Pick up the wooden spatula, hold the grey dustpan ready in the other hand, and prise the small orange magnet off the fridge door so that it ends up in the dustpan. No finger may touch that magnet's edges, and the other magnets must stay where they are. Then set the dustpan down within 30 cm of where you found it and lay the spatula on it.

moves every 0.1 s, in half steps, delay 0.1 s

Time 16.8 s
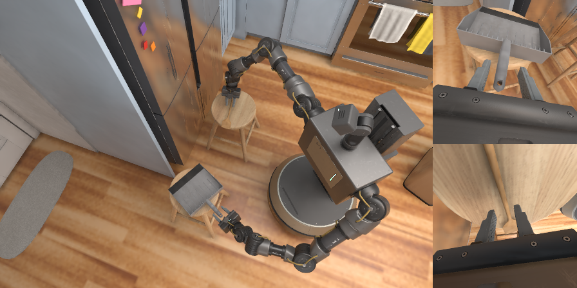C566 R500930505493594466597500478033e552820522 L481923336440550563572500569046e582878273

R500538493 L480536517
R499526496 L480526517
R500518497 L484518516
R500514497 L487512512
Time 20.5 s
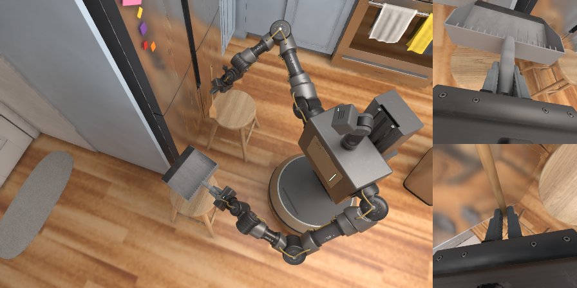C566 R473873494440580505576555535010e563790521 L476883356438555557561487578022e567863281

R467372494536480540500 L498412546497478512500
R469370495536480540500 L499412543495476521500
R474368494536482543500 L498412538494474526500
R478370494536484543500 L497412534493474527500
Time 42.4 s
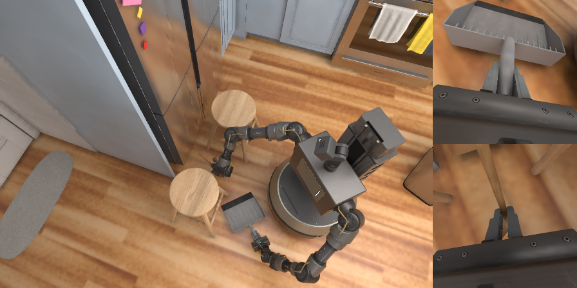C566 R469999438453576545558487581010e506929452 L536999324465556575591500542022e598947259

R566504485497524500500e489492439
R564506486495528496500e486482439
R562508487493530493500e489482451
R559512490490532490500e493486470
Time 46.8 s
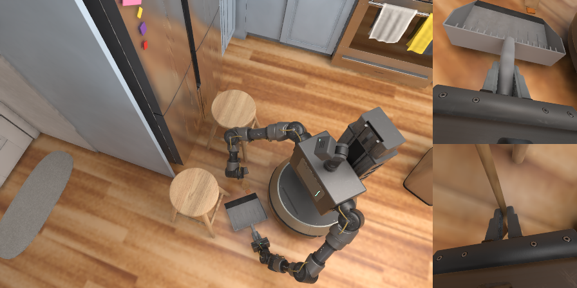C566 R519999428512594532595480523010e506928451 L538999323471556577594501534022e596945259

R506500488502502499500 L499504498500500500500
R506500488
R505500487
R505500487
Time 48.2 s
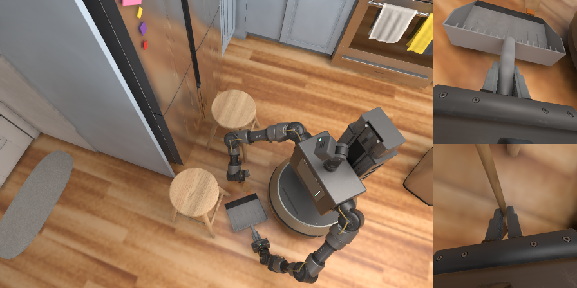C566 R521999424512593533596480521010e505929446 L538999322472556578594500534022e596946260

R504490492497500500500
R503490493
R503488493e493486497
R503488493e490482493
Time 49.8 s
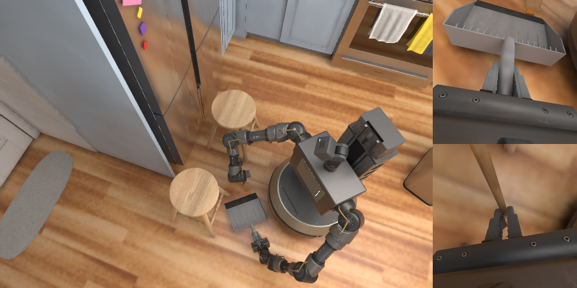C566 R522999421512594532596480522010e503924443 L538999323472556578594500534022e596946260

R494526519500498497500
R492530520
R492534520502498499500
R493534517502496499500
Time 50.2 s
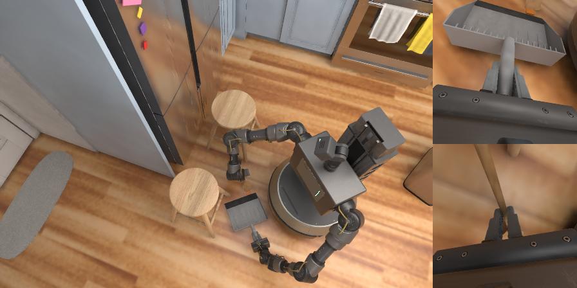C566 R521999425514594532595478523010e504926446 L538999323472556578594500534022e596946260

R493534515500496500500
R495532511500498500500
R497530510500498500500
R499524506
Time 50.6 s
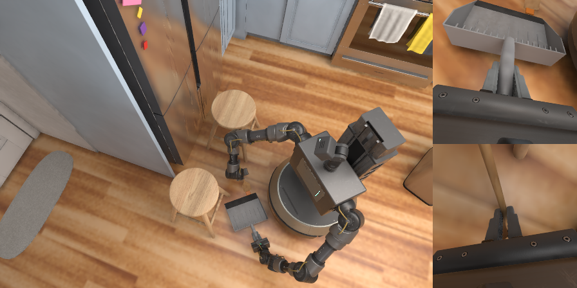C566 R520999428514594532594477526010e506929447 L538999323472556578594500534022e596946260

R500518503
R500510500
R502504499502498499500
hold
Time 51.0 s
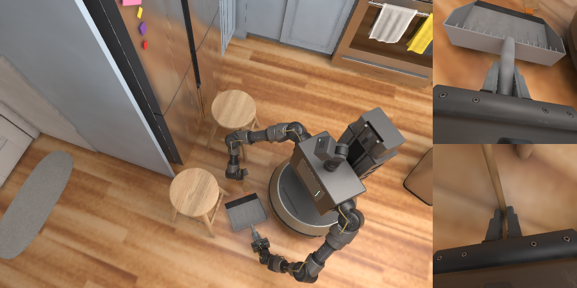C566 R519999429514594532594477526010e507932446 L538999323472556578594500533022e596946260

hold
R503498498
R502496496
R504492495
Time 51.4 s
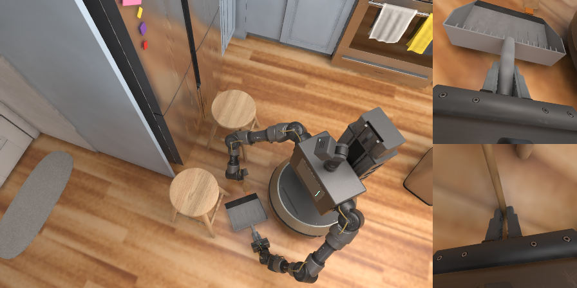C566 R519999429514593533594477527010e507932446 L538999322472556578594500533022e596946260

R503490493
R504488495
R504488495
R500486497
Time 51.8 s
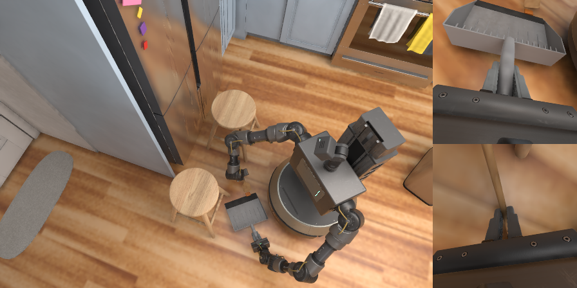C566 R520999428514594532593477527010e506931445 L538999323472556578594500534022e596946260

R501486494
R503488493
R503492493
R501494494
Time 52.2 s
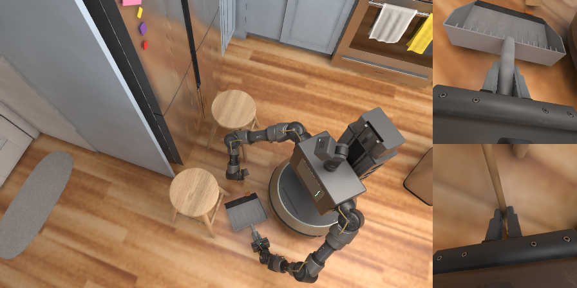C566 R520999427514594532593477527010e506930446 L538999323472556578594500534022e596946260

hold
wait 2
R502500496 L500500500
R504498492
R505496489
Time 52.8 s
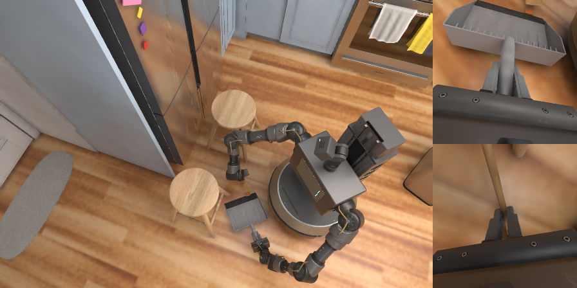C566 R520999426514594532593476527010e505930445 L538999323472556578594500534022e596946260

R503494488
R505496487e498496487
R507496485e498496487
R507498485e500498486
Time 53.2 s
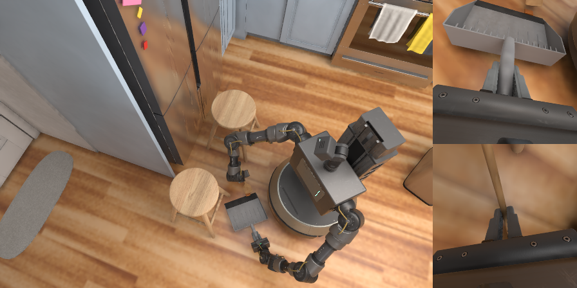C566 R521999423514593533593477527010e505929443 L538999323472556578594500534022e596946260

R506498484
R506500484
R506500484
R507500485
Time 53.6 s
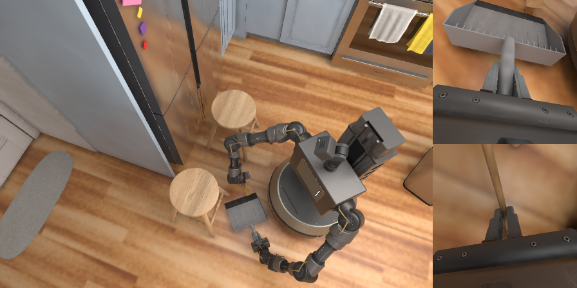C566 R522999420514593533593476527010e505929440 L538999323472556578594500534022e596946260

R506500488
hold
R500500497
hold
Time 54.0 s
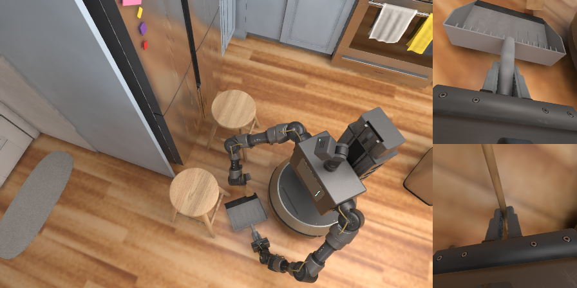C566 R523999418514593533593476527010e505930438 L538999323472556578594500534022e596946260

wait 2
R493500517
R487502534
R482504547
R482506547
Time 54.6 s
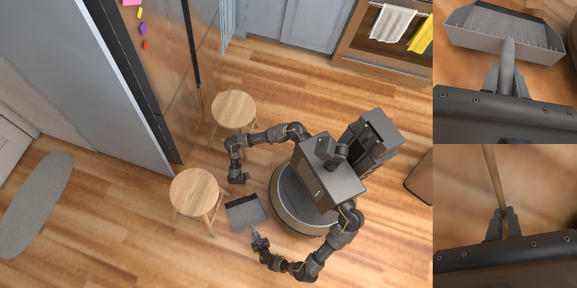C566 R522999421514593533593476527010e505930441 L538999323472556578594500534022e596946260

R483510544
R487516537
R491520521
R496518508
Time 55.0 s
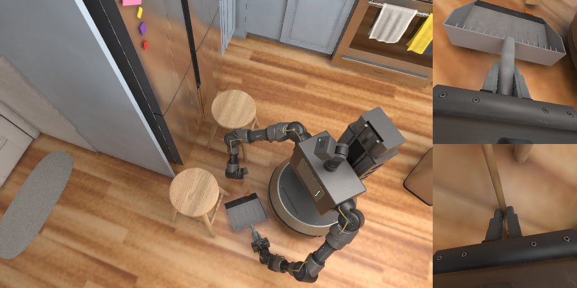C566 R519999430514594532593476527010e506929448 L538999323472556578594500534022e596946260

R501512494
R505506487
R508502480
R510500476
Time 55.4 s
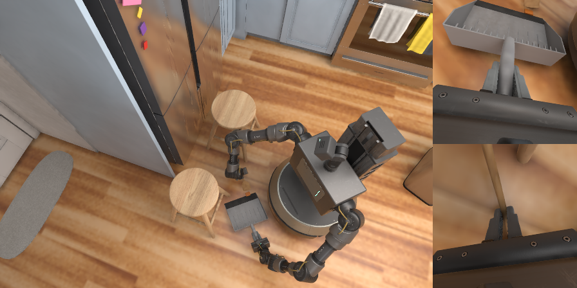C566 R519999430514593533593476527010e507931447 L538999323472556578594500534022e596946260

R511498475
R510498473
R510496473e498500477
R509496474e496498478
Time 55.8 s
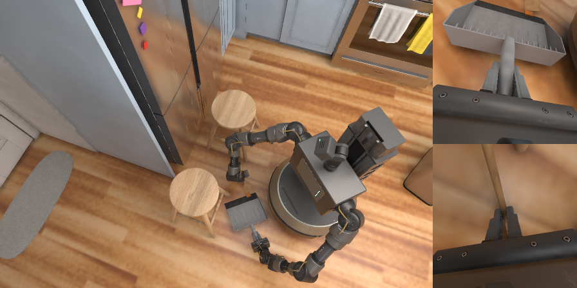C566 R521999425514594532593477527010e507932443 L538999323472556578594500534022e596946260

R509494474e498498480
R510494476
R511492475
R512494472
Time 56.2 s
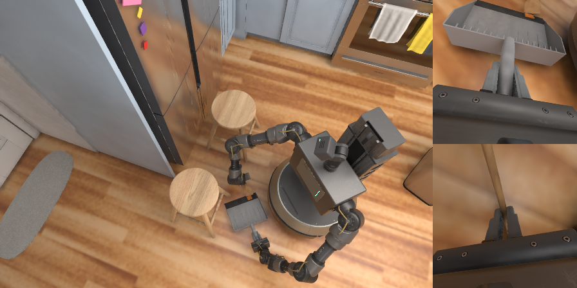C566 R523999419514594532593477527010e507932438 L538999323472556578594500534022e596946260

R511496470
R511500470
R513502466
R516500464
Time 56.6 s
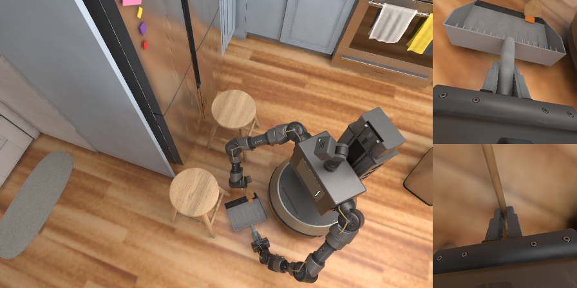C566 R525999414514594533593477527010e507933433 L538999323472556578594500534022e596946260

R515500462
R514500465
R512498469
R510498476
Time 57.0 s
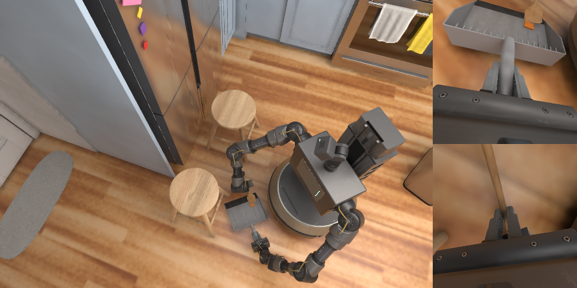C566 R528999406514593533593476527010e508935427 L538999323472556578594500534022e596946260

R506498484
hold
hold
hold
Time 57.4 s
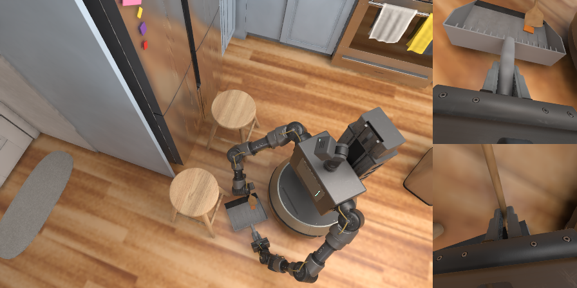C566 R529999403514593533593476527010e509936424 L538999323472556578594500534022e596946260

R500480500496502501500 L501494494503500500500
R499460498492502503500 L503488488507500503500
R500438497488502504500e472456537 L507480483512498503500
R501432494485502503500 L509478479515498504500
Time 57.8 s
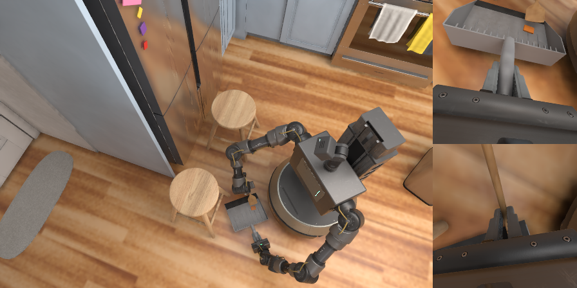C566 R529999403513595529594479527010e507933427 L538999321471554579594500534022e596945259

R500440490482502506500 L511480475513500505500
R500456486482502506500 L511482470511500505500
R500468483482502506500 L514484468510498503500
R498474484482502506500 L515482470510498503500
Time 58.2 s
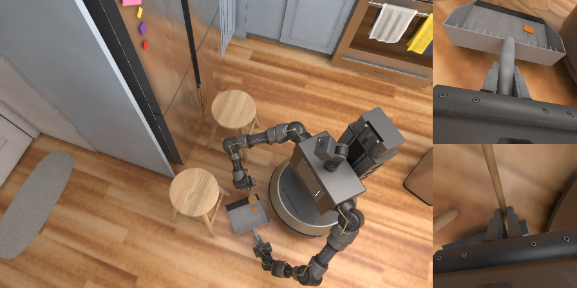C566 R529999400509598517595486528010e503925435 L541999316470547583594500534022e600945256

R498478484482500506500 L513484471510498503500
R500480483483500504500 L510486476508498504500
R500484486488500504500 L508490480507498503500
R500490490 L505492487
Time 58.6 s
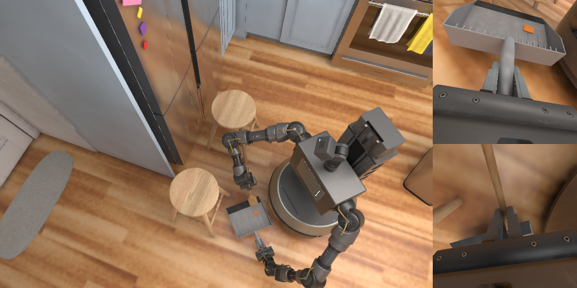C566 R529999397506600505596493528010e502923442 L543999310468543584593500536022e604945252

R499494496497500500500 L504494492504500502500
hold
R500500500 L500498500
hold
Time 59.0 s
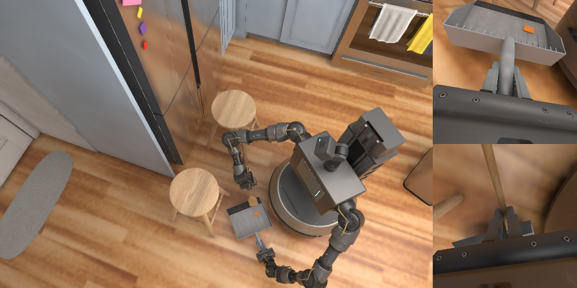C566 R529999396506600503596494529010e502922443 L544999309468542585593500536022e606944251

hold
R500496500 L500496500
R500490500e499488498 L500488500e500490500
R500480500e499478498 L500478500e500480500
R500470500e499468498 L500466500e501470502
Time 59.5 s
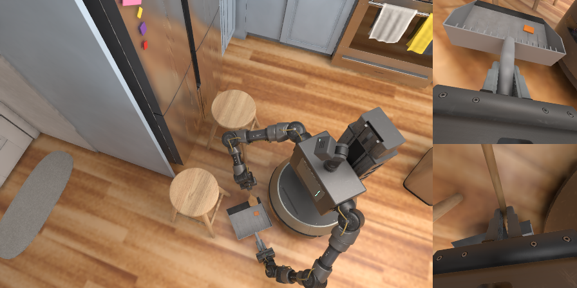C566 R529999396506600503596494529010e502921443 L544999309468542585593499536022e606944251

R500460500e500460500 L501458502e503464500
R500450500e500454500 L500448500e505454497
R500444500e498450501 L500444500e505450494
R500450500e500454500 L501448502e503454498
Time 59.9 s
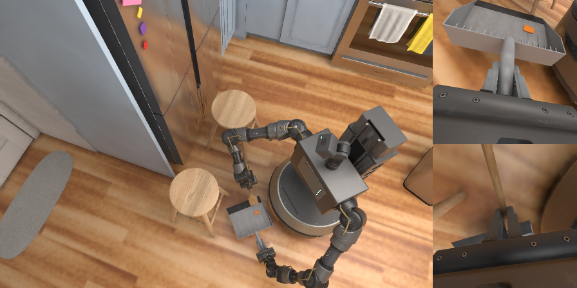C566 R529999396506600503596494529010e502914443 L544999309467542585593500536022e606936251

R500456500e500456500 L501454502e503458500
R501458502e500458500 L500456500e501460502
R501460502e500460500 L500458500e501462502
R500460500e500460500 L498458501e502462503
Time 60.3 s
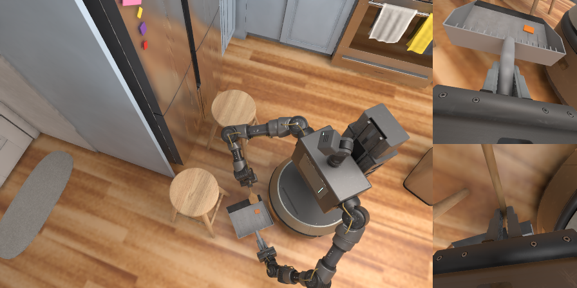C566 R529999396506600503596494529010e501904443 L544999309467542585593500536022e606926250

R500458500e500458500 L500456503e504462502
R500458500e500458500 L501456502e504460502
R500458500e500458500 L502456499e504460502
R500458500e500458500 L500456500e503460500
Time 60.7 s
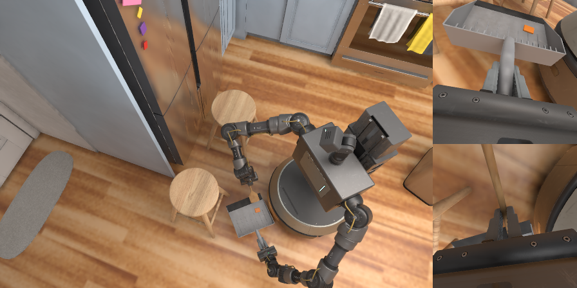C566 R529992396506600503596494529010e501896443 L544999309468542585593500536022e606918250

R500456500e499458498 L498456501e503460500
R500458500e500460500 L500456500e503462500
R500460500e502460499 L500458500e502462503
R500460500e502458499 L500456500e502460503
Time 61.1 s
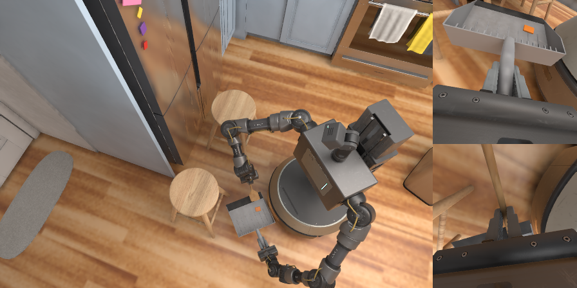C566 R529983396506600503596494529010e501888443 L544996309468542585593500536022e606910250

R500458500e502458499 L501456502e502460503
R500454500e500456500 L500454500e503458500
R500456500e500458500 L500456500e503460500
R500462500e500460500 L500458500e501462502
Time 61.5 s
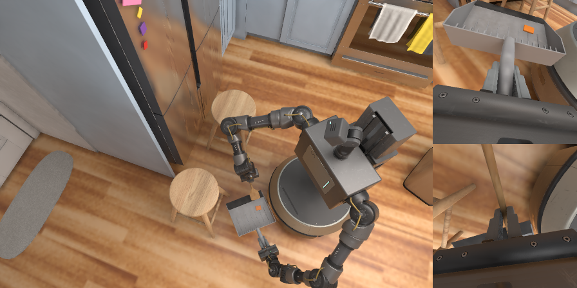C566 R529975396506600503596494529010e502879443 L544987309468542585593500536022e606901250

R500460500e500460500 L501458502e503462500
R500460500e500460500 L500458500e503462500
R500460500e500460500 L500458500e503464500
R500464500e502462499 L500462500e502466506
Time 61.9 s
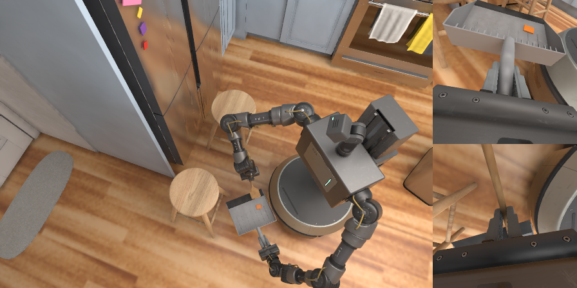C566 R529967396506600503596494529010e501871443 L544979309468542585593500536022e606893250

R500472500e504468499 L501472502e501472512
R501486502e503482500 L501484502e500486510
R501496502 Le501496504
L499498498503500500500
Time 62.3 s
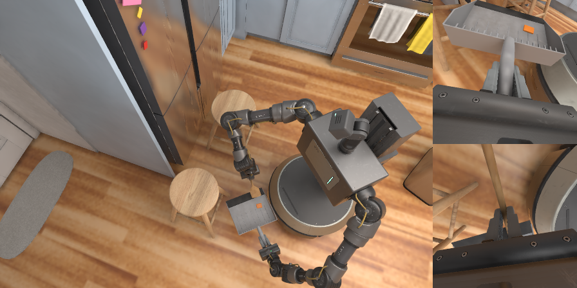C566 R529961396506600503596494529010e502865443 L544973309468542585593500536022e605887252

hold
hold
hold
R497476495500500503500 L502474499
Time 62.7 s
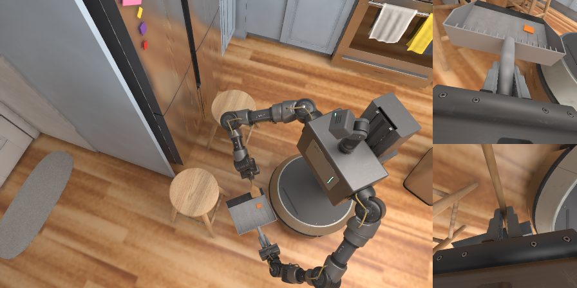C566 R529961396506600503596494529010e502865443 L544973309468542585593499536022e605887252

R495452489499502506500 L500450497503498500500
R490420480498502511500e479438471 L501420494504496502500e524448451
R489400474498502514500e470398445 L503402493e531438443
R487386468497504517500e472376427 L501388492504498502500e534432444
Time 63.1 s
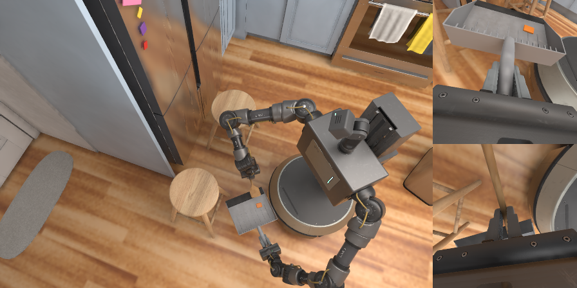C566 R528953394502600502596498528010e500859441 L544965308466542584593499537022e607880246

R486382463497506520500e484362416 L501384492506496501500
R483380458496508522500e498358408 L498380494507494503500
R474380457497508524500e512350413 L493382497506494501500
R451388466499506523500e516372454 L477392509504494502500
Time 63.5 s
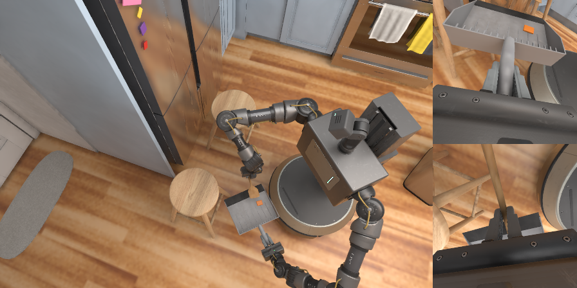C566 R524929387488599499596512524010e496832425 L544943307463541583591499541022e614866235

R424402473498504521500e511408502 L454402525504490502500
R398430485497504520500e502452540 L431430542503488500500
R380454490497504517500e496476557 L415452553502486499500
R373476495498504514500e495492558 L407476559502486499500
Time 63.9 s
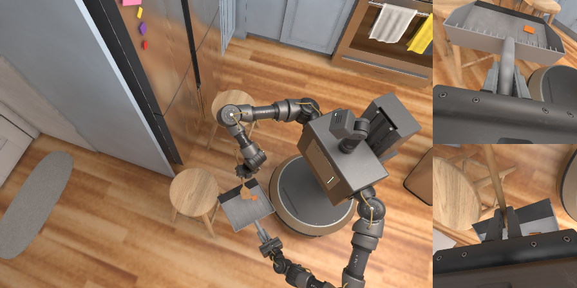C566 R511910381473596499594526520010e498812422 L536924311458542581588499547022e613858232

R376486498498502511500e497498547 L408484561501486502500
R380492497499502506500 L407490562501486502500
R383492498500502503500 L405490560500486500500
R385494501500502500500 L405492560500486500500
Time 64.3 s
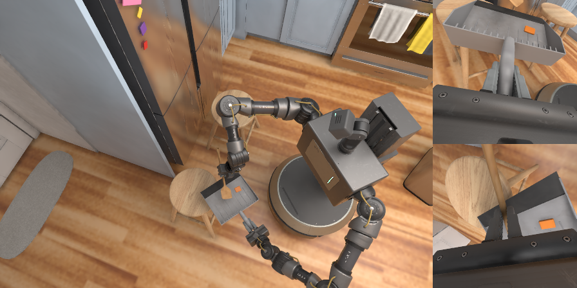C566 R485906380467594499593533518010e497811432 L517920323450543575583499556022e599860240

R389496503499500498500 L405490560501486502500
R392500504499500496500 L407494559501486502500
R401506502498500494500 L414498555500486500500
R414514503501500494500e498518477 L423508548499488498500
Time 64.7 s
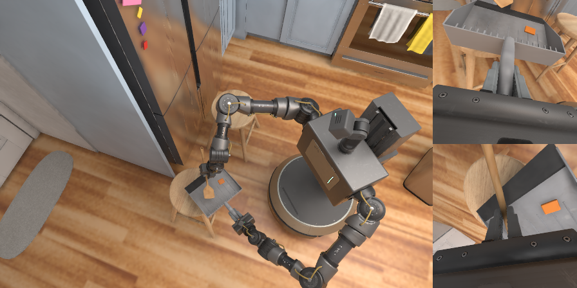C566 R463905381469595499594531517010e497814435 L498919336443545569577499564022e584863252

R426524504499498496500e497522472 L433516541499490498500
R435530505500496497500e499526474 L440524533499492498500
R438534510e499530474 L443526531499492498500
R451536511500496500500 L454528525499494498500
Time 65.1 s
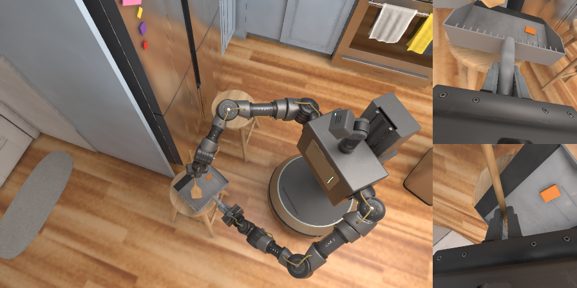C566 R447909382473596499595527518010e496818430 L484922344439548563572498570022e573865265

R466532507500496500500 L470526517500496500500
R482526506 L486524508
R494522502 L494522502
R500520500 L500520500
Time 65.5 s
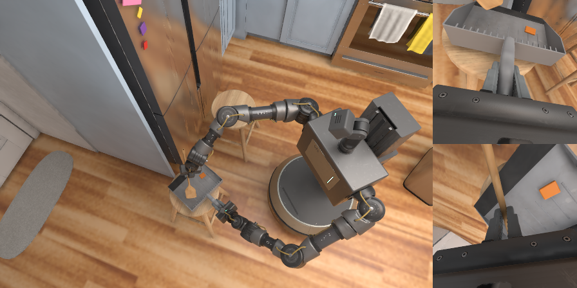C566 R439916384474596498594526520010e496824426 L477927348438550561569498572022e568868274

R502518499 L501518502
R500512500 L500508500500500503500
L502502499
L502500499
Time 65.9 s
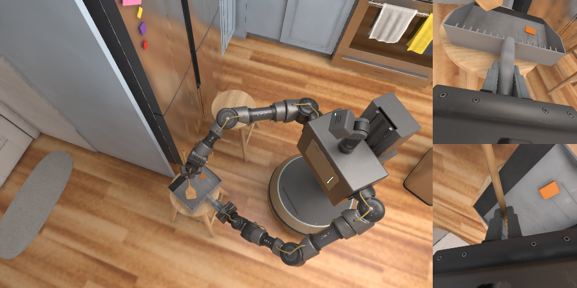C566 R439920384473596498594527520010e496826425 L477931348438549561569499572022e569870276

hold
hold
R501506502500500497500 L500502500
R502518506504500495500 L500506500502498499533
R501530509506502491500
